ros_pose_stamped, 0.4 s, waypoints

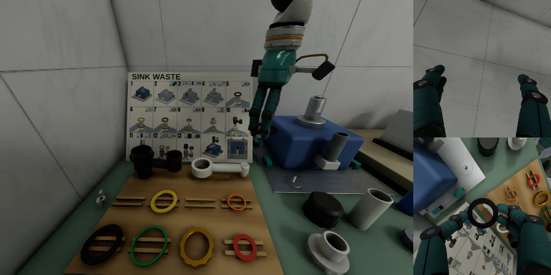R 384 -292 153, 0 0 -100, -47 88 0, 50, tips 0 -33 145, 12 34 147, -12 33 146. L 357 34 901, 91 40 -10, 0 -23 -97, 126, tips 0 75 145, 12 -74 147, -12 -74 147. Base. Head -27 29. Camera 186 -41 280, 78 -40 -48, -46 -89 0
right_pose: {position: {x: 0.3840, y: -0.2917, z: 0.1526}, orientation: {x: -0.241, y: 0.970, z: -0.001, w: 0.000}}
right_gripper: {position: 0.0496}
right_thumb: {thumb_x: 0.0000, thumb_y: -0.0333, thumb_z: 0.1454}
right_index: {index_x: 0.0115, index_y: 0.0336, index_z: 0.1468}
right_middle: {middle_x: -0.0115, middle_y: 0.0331, middle_z: 0.1463}
left_pose: {position: {x: 0.3574, y: 0.0343, z: 0.9012}, orientation: {x: -0.657, y: 0.340, z: -0.425, w: 0.522}}
left_gripper: {position: 0.1261}
left_thumb: {thumb_x: 0.0000, thumb_y: 0.0751, thumb_z: 0.1454}
left_index: {index_x: 0.0115, index_y: -0.0741, index_z: 0.1465}
left_middle: {middle_x: -0.0115, middle_y: -0.0741, middle_z: 0.1465}
base: {forward: 0.0000, left: 0.0000, turn_left: 0.000}
head: {pan: -0.474, tilt: 0.498}

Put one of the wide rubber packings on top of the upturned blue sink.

right_pose: {position: {x: 0.3895, y: -0.4002, z: 0.1991}, orientation: {x: -0.256, y: 0.967, z: -0.004, w: -0.003}}
right_gripper: {position: 0.0342}
right_thumb: {thumb_x: 0.0000, thumb_y: -0.0301, thumb_z: 0.1451}
right_index: {index_x: 0.0115, index_y: 0.0306, index_z: 0.1458}
right_middle: {middle_x: -0.0115, middle_y: 0.0301, middle_z: 0.1463}
left_pose: {position: {x: 0.3569, y: 0.0341, z: 0.9014}, orientation: {x: -0.657, y: 0.340, z: -0.424, w: 0.522}}
base: {forward: -0.0001, left: -0.0001, turn_left: 0.000}
